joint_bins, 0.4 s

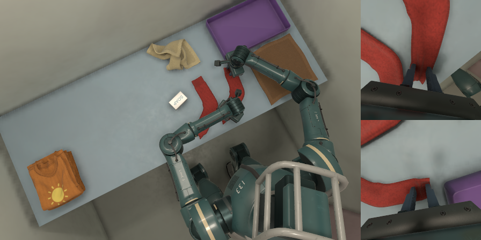R joints 66 31 -69 70 68 -90 -48, 560 -212 814, 1 0 -100, 99 -11 1, 25. L joints 73 0 -92 87 73 -87 26, 375 -92 814, 0 0 -100, -88 -47 0, 27. Torso joints 359. Base. Camera 302 196 2061, 12 -6 -99, -44 -90 0

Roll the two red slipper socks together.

128 128 129 127 129 128 127 44 128 127 128 127 128 127 128 50 128 128 128 128
